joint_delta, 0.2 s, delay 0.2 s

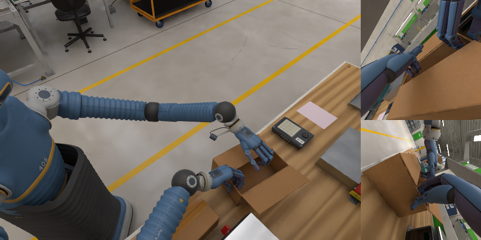R joints 104 35 -94 103 39 -48 43, 877 -24 95, 52 -3 -85, 66 64 38, 20, tips 15 24 144, 23 58 142, 6 59 142, -10 59 137. L joints 68 22 -33 83 55 -64 -5, 967 96 89, 30 -25 -92, -71 58 -40, 0, tips 73 -110 90, 22 -80 120, 5 -84 128, -13 -77 122. Torso joints 237. Camera 752 -409 922, -9 64 -76, 99 10 -4

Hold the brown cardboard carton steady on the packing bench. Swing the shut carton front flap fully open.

R497500500501497500501484t500507499i500492500m500492500r500492500 L478511501512501506495500i500500500m500500500r500500500
